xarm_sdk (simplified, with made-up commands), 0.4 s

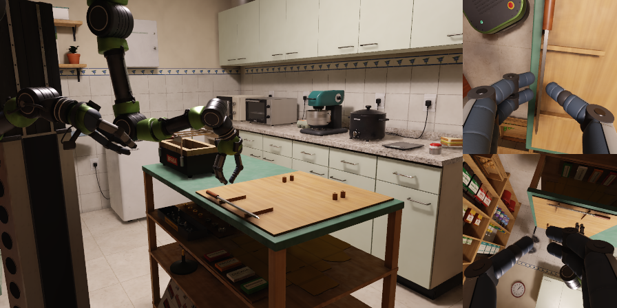R 439 -83 288, 53 59 -60, -84 41 -34, 15, tips 0 -17 145, 12 16 146, -12 16 147. L 491 307 109, -6 -10 -99, 46 88 -11, 14, tips 0 16 145, 12 -15 147, -12 -15 147. Base. Camera 1097 -708 440, -49 85 -20, 87 50 -2
right.set_servo_cartesian([439.2, -82.6, 287.9, -150.3, 46.2, -93.6])
right.set_gripper_position(103)
right.move_thumb(0.0, -16.7, 145.0)
right.move_index(11.5, 15.8, 146.4)
right.move_middle(-11.5, 15.7, 146.8)
left.set_servo_cartesian([491.1, 307.4, 109.1, -173.4, -0.4, 152.1])
left.set_gripper_position(91)
left.move_thumb(0.0, 16.0, 145.3)
left.move_index(11.5, -14.6, 146.6)
left.move_middle(-11.5, -14.6, 146.9)
base.move(0.0, 0.0, 0.0)

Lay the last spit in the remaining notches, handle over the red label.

right.set_servo_cartesian([439.2, -82.7, 287.9, -150.2, 46.3, -93.5])
right.set_gripper_position(106)
right.move_thumb(0.0, -16.8, 144.9)
right.move_index(11.5, 15.4, 146.3)
right.move_middle(-11.5, 15.6, 146.9)
left.set_servo_cartesian([515.3, 293.4, 41.5, -173.6, 0.0, 152.1])
left.set_gripper_position(90)
left.move_thumb(0.0, 16.0, 145.2)
left.move_index(11.5, -14.5, 146.7)
left.move_middle(-11.5, -14.5, 146.9)
